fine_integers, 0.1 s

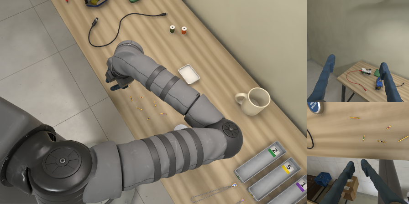R 373 -69 883, -2 38 -92, -46 -83 -33, 19. L 395 533 1270, 100 4 -7, 3 -100 -5, 124. Camera 82 -417 1685, 34 20 -92, 48 -88 -1
37261,-6866,88322,-26833,6396,1606,1858,39536,53293,127020,-22557,135,-21012,12400

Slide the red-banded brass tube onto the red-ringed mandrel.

38398,-11977,87868,-28999,4631,640,1858,39547,53276,127031,-22561,147,-21013,12400
